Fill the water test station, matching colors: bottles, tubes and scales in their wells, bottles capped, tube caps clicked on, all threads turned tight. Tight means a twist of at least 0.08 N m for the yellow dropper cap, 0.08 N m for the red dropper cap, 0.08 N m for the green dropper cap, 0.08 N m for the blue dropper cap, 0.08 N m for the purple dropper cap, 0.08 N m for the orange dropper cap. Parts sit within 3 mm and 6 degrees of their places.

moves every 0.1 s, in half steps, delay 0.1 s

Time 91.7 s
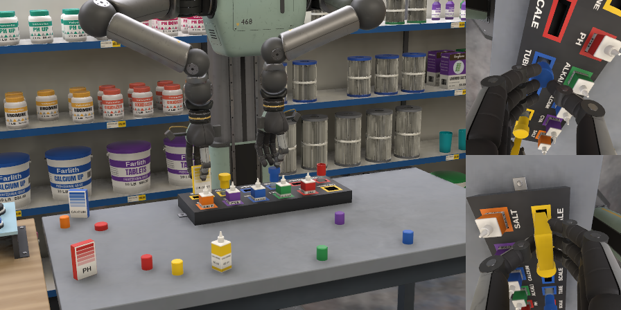C515 R473626692498600504468496595011t500485643i523514646m500514646r477514646e412520691 L525622709500600500555500416008t500514645i523488646m500488646r477488647e592522715

R503514499 L503510499
R503514499 L501516498
R501514498 L501520498
R503520499 L503524497
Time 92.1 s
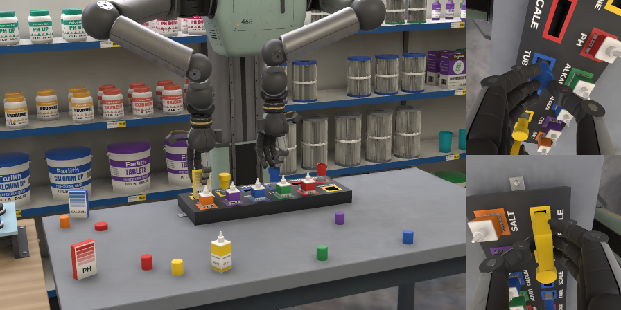C515 R473629693497600506468494595011t500485643i523514646m500514646r477514646e414521690 L525624709500600500555500416008t500514645i523488646m500489646r477488647e592523715

R503524497 L503530497m500498502
R504526495 L505532498t500499500
R503526497 L505536498m500496503
R503520497 L505540498t500495498i500503499m500499501r500503499
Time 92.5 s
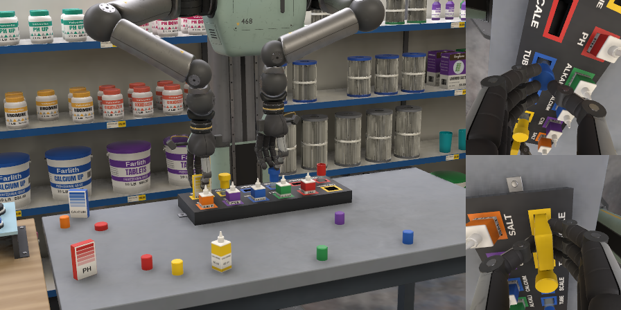C515 R473633693497600505468494595011t500485643i523514646m500514646r477514646e415523689 L525624709500600499555500416008t500515644i523488646m500489644r477488647e592523715

R503514497 L505542498t500490496i500505498m500502501r500506498
R503510497 Lt500484494i500508497m500505500r500509497
Lt500479490i500510496m500510499r500510496
Lt500476488i500511495m500512498r500509495
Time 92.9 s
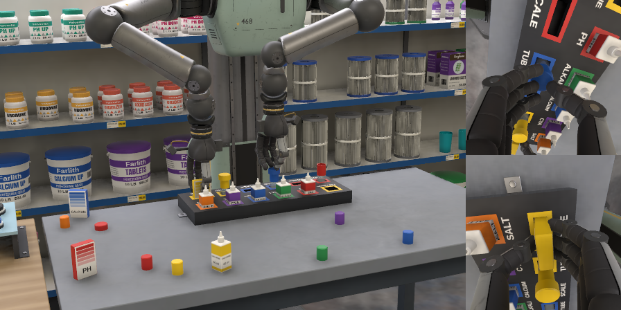C515 R473636693497600505468494595011t500485643i523514646m500514646r477514646e415525689 L525625708500600499555500416009t500513643i523491645m500487643r477493645e591524715

Lr500506497
Rt500529484i500481491m500482492r500482492 L499536504502500501500t500482491i500511495m500504500r500502499
R503504497t500511496i500493498m500493498r500494498 L498524506t500484493i500511496m500502501r500499501
Rt500499500i500501500m500501500r500501500 L498514506t500485493i500510496m500501501r500498501
